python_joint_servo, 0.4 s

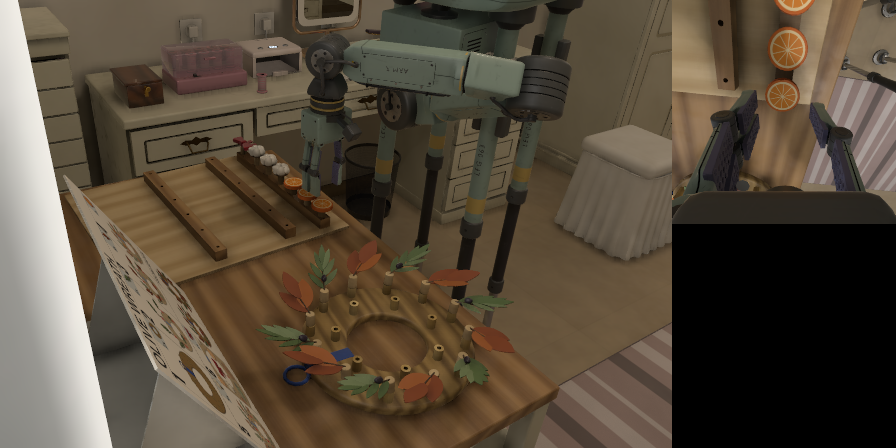R joints -78 110 65 141 59 89 -150, 496 3 111, 0 1 -100, -99 11 0, 53. Torso joints 590. Base. Camera 1293 722 672, -65 -55 -52, -67 74 5
arm.servo_j([-1.366, 1.925, 1.142, 2.456, 1.026, 1.558, -2.620])
arm.gripper.move(0.053)
torso.move(0.590)
base.move(0.000, 0.000, 0.000)

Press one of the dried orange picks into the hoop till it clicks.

arm.servo_j([-1.361, 1.900, 1.225, 2.494, 1.103, 1.504, -2.625])
